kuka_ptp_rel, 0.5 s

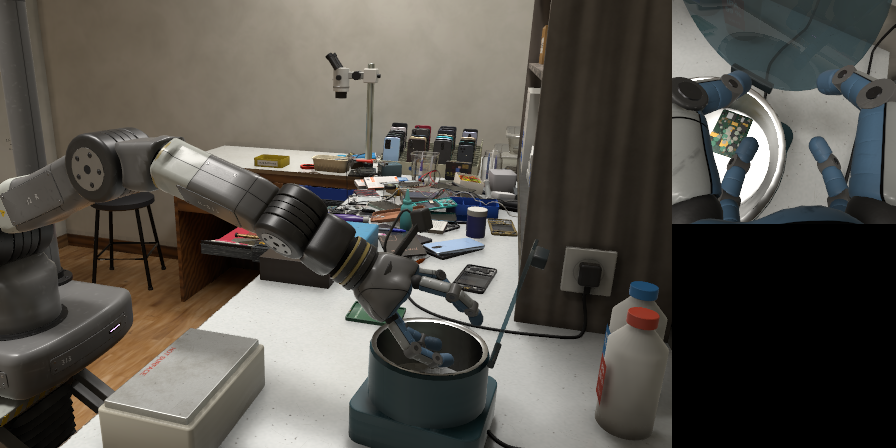R joints 9 56 50 42 25 72, 719 -38 175, 82 16 -55, -12 -89 -44, 65, tips 0 -39 123, 39 0 123, 0 39 123, -40 0 123. Torso joints 105. Camera 758 -656 487, -27 92 -29, 96 29 2

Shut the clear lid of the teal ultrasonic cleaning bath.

PTP_REL {A1 4.52, A2 4.04, A3 -0.77, A4 40.66, A5 0.30, A6 -26.54}
GRIP(65.7)
